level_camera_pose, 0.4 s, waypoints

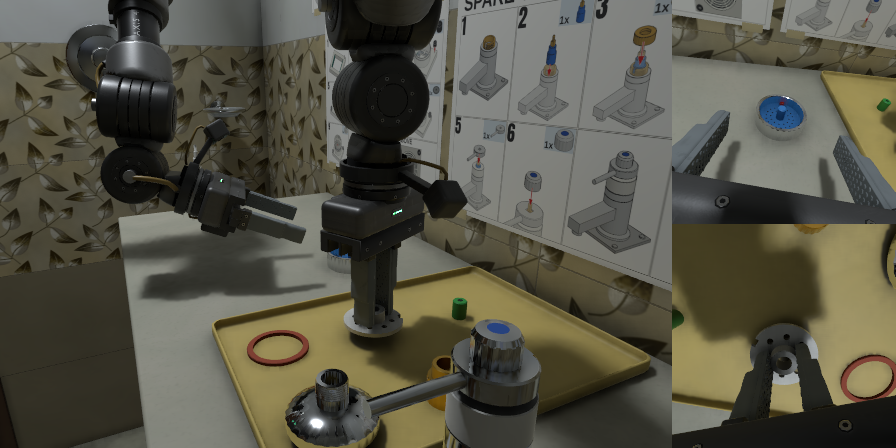R 37 228 437, 0 100 1, -64 0 -77, 22. L -64 193 627, 91 38 18, 19 0 -98, 96. Camera 264, 0 30 95, 100 1 0
R509557359500600501436500423022 L484548407591538518519500402096

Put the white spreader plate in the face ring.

R508547380500600500438500422012
